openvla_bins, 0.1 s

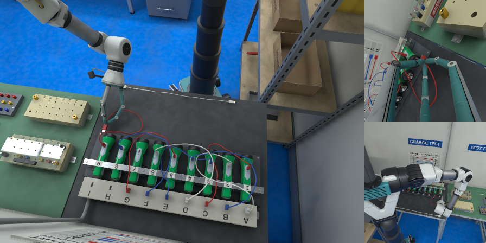R -301 0 834, -21 97 14, 13 -11 98, 0, tips 0 -6 199, 6 3 200, -6 3 200. Base. Camera 1594, 0 -42 -91

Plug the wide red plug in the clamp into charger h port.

131 116 120 134 139 132 1 128 128 128 128 128 128 128 128 128 128 128 128
